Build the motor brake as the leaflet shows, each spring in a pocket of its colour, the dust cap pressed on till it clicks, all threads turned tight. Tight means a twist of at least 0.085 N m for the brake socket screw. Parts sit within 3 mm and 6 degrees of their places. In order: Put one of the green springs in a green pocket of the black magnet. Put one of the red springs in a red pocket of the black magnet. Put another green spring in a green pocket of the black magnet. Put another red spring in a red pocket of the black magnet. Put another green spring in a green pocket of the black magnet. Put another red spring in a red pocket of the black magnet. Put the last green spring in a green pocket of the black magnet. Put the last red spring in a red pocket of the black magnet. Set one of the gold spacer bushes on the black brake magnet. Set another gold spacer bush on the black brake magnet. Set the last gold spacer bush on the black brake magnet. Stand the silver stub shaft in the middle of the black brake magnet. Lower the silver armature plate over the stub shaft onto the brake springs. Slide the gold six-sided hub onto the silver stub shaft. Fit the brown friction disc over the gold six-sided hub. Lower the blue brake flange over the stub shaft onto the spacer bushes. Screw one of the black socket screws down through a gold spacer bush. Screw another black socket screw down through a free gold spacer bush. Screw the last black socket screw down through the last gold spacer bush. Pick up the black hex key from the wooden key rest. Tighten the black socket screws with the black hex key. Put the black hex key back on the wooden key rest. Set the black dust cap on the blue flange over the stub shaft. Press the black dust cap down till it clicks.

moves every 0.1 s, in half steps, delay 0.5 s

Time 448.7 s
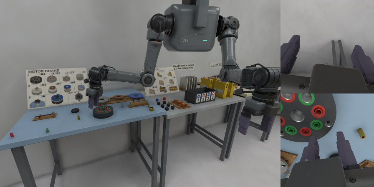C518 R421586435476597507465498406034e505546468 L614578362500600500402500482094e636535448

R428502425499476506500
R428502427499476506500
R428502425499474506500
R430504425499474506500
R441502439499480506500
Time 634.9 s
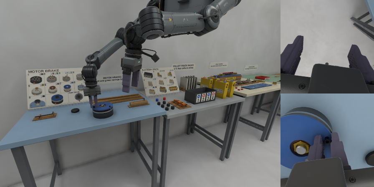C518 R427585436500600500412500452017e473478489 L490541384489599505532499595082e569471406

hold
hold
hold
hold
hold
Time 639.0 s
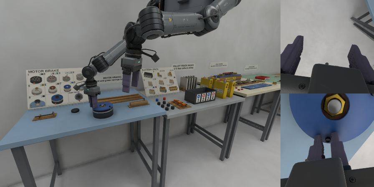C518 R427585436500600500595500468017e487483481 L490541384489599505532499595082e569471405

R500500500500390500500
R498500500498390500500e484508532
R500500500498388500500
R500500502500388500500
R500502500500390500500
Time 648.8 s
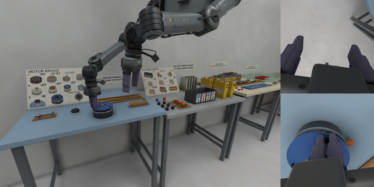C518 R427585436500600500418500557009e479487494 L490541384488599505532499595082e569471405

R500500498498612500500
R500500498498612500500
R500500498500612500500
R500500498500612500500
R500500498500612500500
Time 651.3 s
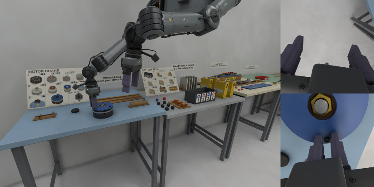C518 R427585436500600500580500440017e486482481 L490541384488599505532499595082e569471406

R500500498500388500500
R500500500500388500500
R500500500500390500500
R500500500500390500500
R500500500500388500500
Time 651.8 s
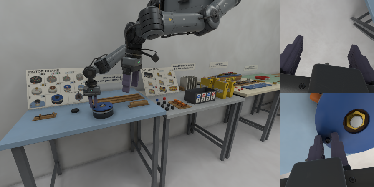C518 R427585436500600500590500543017e488489488 L490541384488599505532499595082e569471406

R500500500500388498500
R500500500500390498500
R498498500498390500500
R500500500500388498500
R500500500500388498500
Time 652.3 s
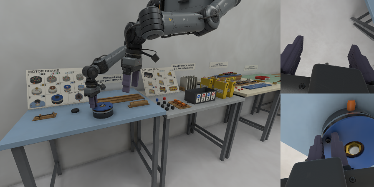C518 R428585436499600500504500600017e484490494 L490541384488599505532499595082e569471405

R498498498500390500500
R500500502500390500500
R502500500500388500500e492480485
R500498498500396500500e498498498
R500500500500436500500
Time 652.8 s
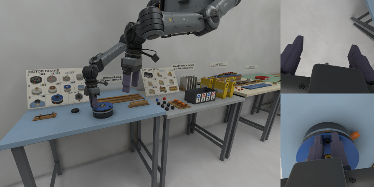C518 R428585436500600500414500550017e475482492 L490541384488599505532499595082e569471406

R500502500500478500500
hold
hold
hold
R500498500500500500483
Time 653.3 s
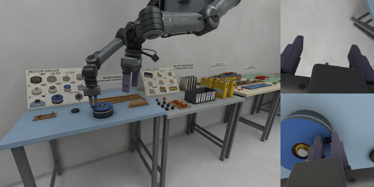C518 R427585436500600500411500455017e473479490 L490541384489599505532499595082e569472405

hold
hold
hold
hold
hold
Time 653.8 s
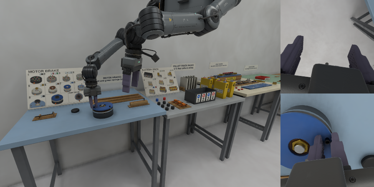C518 R427585436500600500413500451017e473479490 L490541384488599505532499595082e569471406

R500500500500508500500
R500500500500548500500
R500502500500592500500
R500502500500610500500e522534521
R500500500500612500500
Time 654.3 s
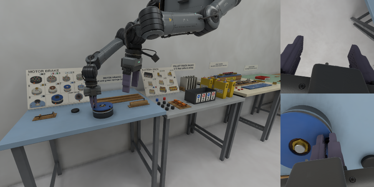C518 R427585436500600500413500451009e473479490 L490541384488599505532499595082e569471406

R500500498498612500500
R500500498498612500500
R500500498500612500500
R500500498500612500500
R502500498498612500500
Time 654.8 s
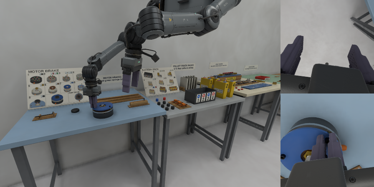C518 R427585436500600500404500528009e477485494 L490541384488599505532499595082e569471405

R502500498498614500500
R502500498498614500500
R500500498498612500500
R500500498498612498500
R500500498498612500500
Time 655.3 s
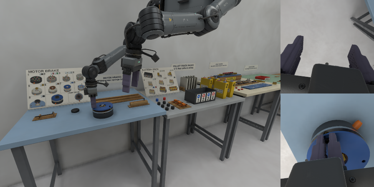C518 R427585436499600500480500598009e486491493 L490541384488599505532499595082e569471406

R500500496500612500500
R500500496500612500500
R500500496498612500500
R500500498498612500500e482472482
R500500498500612500500
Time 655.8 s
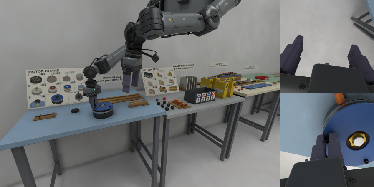C518 R427585436500600500577500564009e489488486 L490541384488599505532499595082e569471406

R500500496500612500500e487482492
R500500496500612502500e498496498
R498500498500604502510e498496500
R500500498500564500508
R500500498500522500500
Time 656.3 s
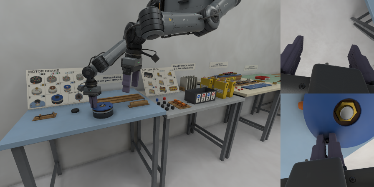C518 R428585436500600500592500462009e484479479 L490541384488599505532499595082e569472406

hold
hold
hold
hold
hold
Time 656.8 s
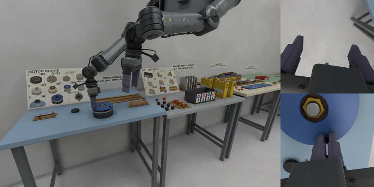C518 R427585436500600500544500410008e482478479 L490541384488599505532499595082e569471406

R502478504500494500500
R507460511500484500515
R519468522500464498500
R528484536500444500500
R531494540500434500500e564562538
R532498538502432500500
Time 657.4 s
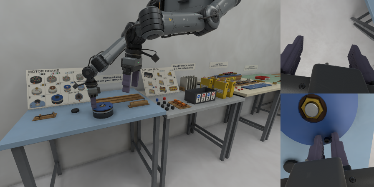C518 R427583436499600500546500411017e485479478 L490541384488599505532499595082e569471406

R529500540502432500500
R529502540500434500500
R529502542500434500500
R529502540500434498500
R530502538500434498500
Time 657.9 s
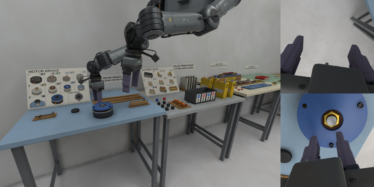C518 R434578445499600500583500444032e502493485 L490541384489599505532499595082e569471406

R529502540500434500500
R535502541500434500500
R538502539500436500500
R542500539500436500500
R548500540500434500500
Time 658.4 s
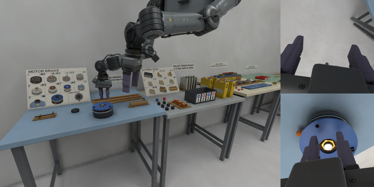C518 R442578456500600500600500505032e511504501 L490540384488599505532499595082e569471406

R556502541500434500500
R562504540500436500500
R572502541500436500500
R584502540500436500500
R594502537500444498500
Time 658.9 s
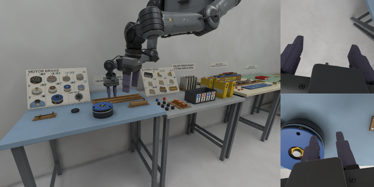C518 R453578467500600500577501564032e522510519 L490540384488599505532499595082e569471406

R599502534500450498500
R601502530500454500500
R601502528500460500500
R600504526500462500500
R590506523500466500500
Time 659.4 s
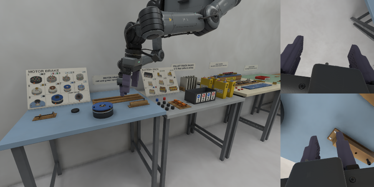C518 R475579478500600500527501596032e539509539 L490541384489599505532499595082e569471406

R564514518500476500500e502482549
R537518510500486498500e501490524
R516512504500494498500e505496507
R504504500500498500500e504498498
Re502500496
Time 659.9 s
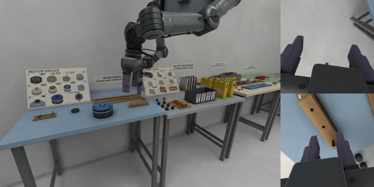C518 R502580486499600500488500599032e548502560 L490541384489599505532499595082e569471406

hold
R500500500
R500504500
R500520498
R500534498
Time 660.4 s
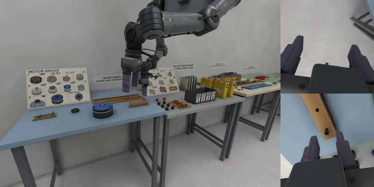C518 R507582487500600500481500598032e548501563 L490540384488599505532499595082e569471406

R500534498
R500526500500500498500
R500514500
hold
hold
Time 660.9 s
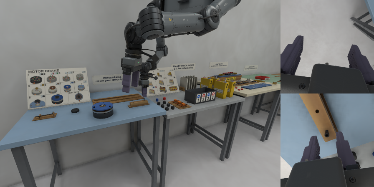C518 R507586487500600500481500598032e549501561 L490541384488599505532499595082e569471406

R500500500500500500474
hold
hold
hold
hold
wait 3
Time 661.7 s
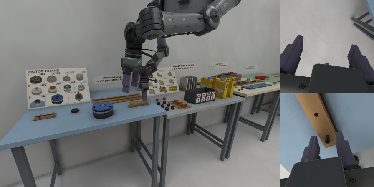C518 R507590487501600500481500598032e551502558 L490541384488599505532499595082e569471406

R500500500500500500496
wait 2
R498478500
R498456500
R500440502
R498432500
R477432491500492500500
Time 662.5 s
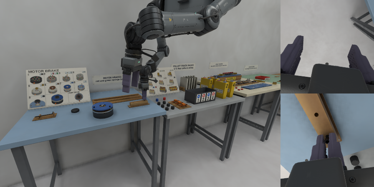C518 R507590487501600500481500598009e551502558 L490541384488599505532499595082e569471406

R452440480500484500500
R427464469500478500500
R412488463500474500500
R406500463500470500500
R404502462500468502500
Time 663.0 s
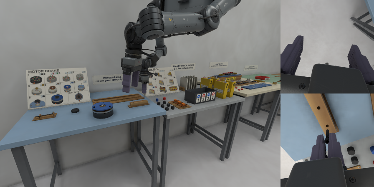C518 R505574486500600500478500598009e545501564 L490541384488599505532499595082e569471406

R402502462500470502500
R402502462500470500500
R404500462500470500500
R404500462500470502500
R404500464500470502500
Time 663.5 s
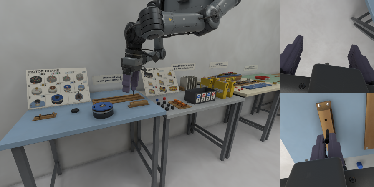C518 R481569477500600500454500589009e539508546 L490541384488599505532499595082e569471406

R406502464500470500500
R412504465500472500500
R421508468500476502500
R446516479500484502500
R471522488500490500500
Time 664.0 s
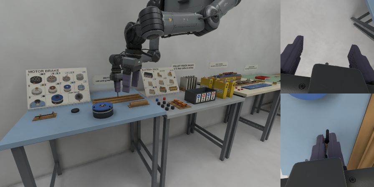C518 R454570466501600500430500571009e522510526 L490541384488599505532499595082e569471406

R490516497
hold
hold
hold
hold
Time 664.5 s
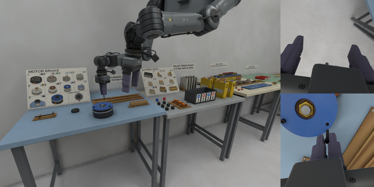C518 R437573459501600500417500556009e506507515 L490541384488599505532499595082e569471406

R500506498
R502510496
R502510496
R500510498
R498510500
R500510500
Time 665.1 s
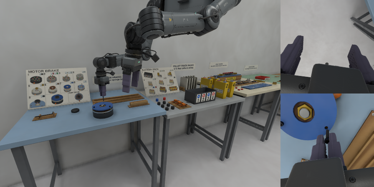C518 R436574459501600500417500556009e506507515 L490541384488599505532499595082e569471406

R500510500
R500512500
R500512500
R502512502
R500510502
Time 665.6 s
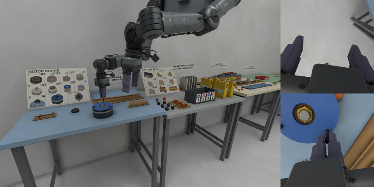C518 R437577458501600500417500556009e505506514 L490541384488599505532499595082e569471406

R500510500
R500510500
R500512500
R500512500
R500510500
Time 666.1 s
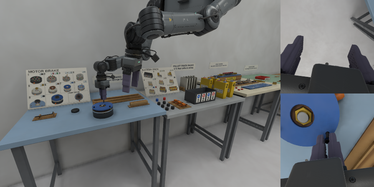C518 R437581459501600500417500556009e505506514 L490541384488599505532499595082e569471406

R500510500
R500512500
hold
R500500500
hold
